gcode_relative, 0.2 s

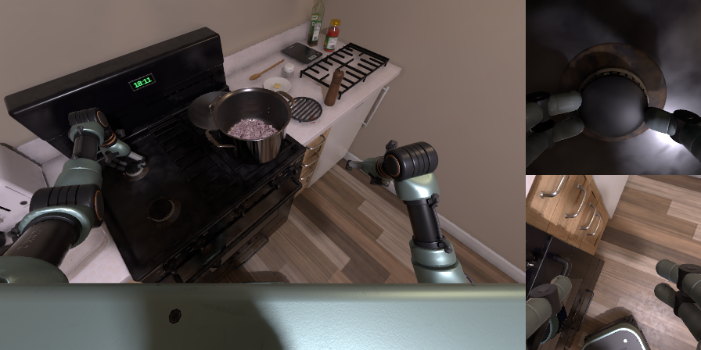R 479 -324 1037, 45 -8 -89, -39 -91 -12, 73, tips 0 -46 145, 12 45 147, -12 45 147. L 578 515 932, 0 0 -100, 0 -100 0, 48, tips 0 33 132, 12 -33 134, -12 -32 134. Base. Head 0 57. Camera 124 1 1582, 54 0 -84, 0 -100 0

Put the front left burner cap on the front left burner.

T1 G91 G1 X0.0 Y0.0 Z0.0 A0.0 B0.0 C0.0 S73.7
T2 G91 G1 X-0.3 Y-0.2 Z1.1 A0.0 B0.0 C0.0 S55.3
T2 M100 (thumb) 0.0 3.8 5.4
T2 M100 (index) 0.0 -3.2 4.5
T2 M100 (middle) 0.0 -3.2 4.6
